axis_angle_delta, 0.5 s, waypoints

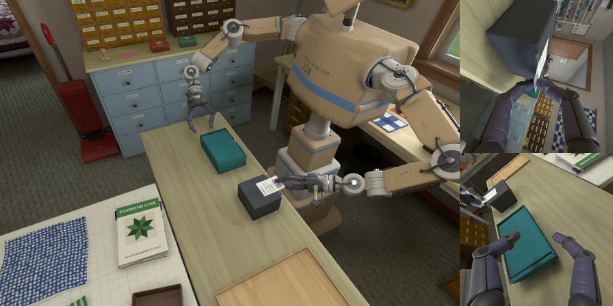R 568 -83 121, 12 79 -60, 81 -43 -40, 55, tips 0 -36 146, 0 36 147. L 410 268 80, 73 -63 -26, 35 1 94, 0, tips 0 6 146, 0 -7 146. Base. Camera 810 714 781, -30 -65 -70, -91 41 0

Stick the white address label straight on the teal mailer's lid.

right position: -0.9 0.6 0.5; rotation: -0.33 0.73 -0.60 20.8; gripper: 4.5; thumb: 0.0 0.6 0.0; index: 0.0 -0.5 0.0
left position: -0.3 0.1 1.2; rotation: 0.26 0.96 0.07 0.1; thumb: 0.0 -1.1 -0.5; index: 0.0 1.4 -0.7
